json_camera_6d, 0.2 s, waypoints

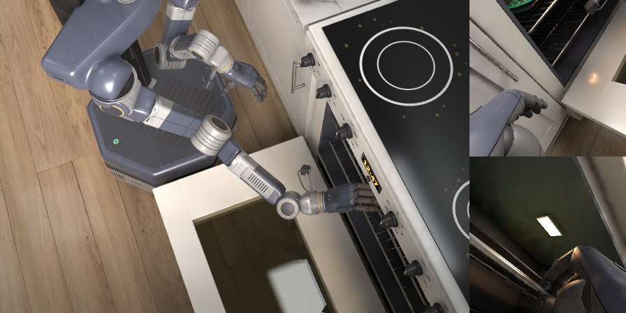R 386 108 1657, 96 13 26, 29 -37 -88, 4, tips 15 37 123, 21 55 123, 4 57 123, -12 57 122, -28 59 109. L 24 -184 1835, -1 45 89, -99 -14 7, 96, tips 15 12 123, 21 -106 124, 4 -106 125, -13 -107 122, -28 -104 102. Camera 2131, -6 -39 -92
{"right": {"position": [0.386, 0.108, 1.657], "rotation": [0.018, -0.922, 0.387, 0.293, -0.365, -0.884], "gripper": 0.004, "thumb": [0.015, 0.037, 0.123], "index": [0.021, 0.055, 0.123], "middle": [0.004, 0.057, 0.123], "ring": [-0.012, 0.057, 0.122], "little": [-0.028, 0.059, 0.109]}, "left": {"position": [0.024, -0.184, 1.835], "rotation": [-0.157, 0.880, -0.449, -0.988, -0.142, 0.066], "gripper": 0.096, "thumb": [0.015, 0.012, 0.123], "index": [0.021, -0.106, 0.124], "middle": [0.004, -0.106, 0.125], "ring": [-0.013, -0.107, 0.122], "little": [-0.028, -0.104, 0.102]}}

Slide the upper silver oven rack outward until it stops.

{"right": {"position": [0.316, 0.137, 1.649], "rotation": [0.020, -0.922, 0.387, 0.294, -0.365, -0.884], "gripper": 0.000, "thumb": [0.019, 0.067, 0.108], "index": [0.020, 0.043, 0.118], "middle": [0.004, 0.053, 0.122], "ring": [-0.012, 0.057, 0.122], "little": [-0.028, 0.059, 0.109]}, "left": {"position": [0.023, -0.184, 1.836], "rotation": [-0.158, 0.879, -0.449, -0.988, -0.142, 0.069], "gripper": 0.096, "thumb": [0.015, 0.012, 0.123], "index": [0.021, -0.106, 0.124], "middle": [0.004, -0.106, 0.125], "ring": [-0.013, -0.107, 0.122], "little": [-0.028, -0.104, 0.102]}}
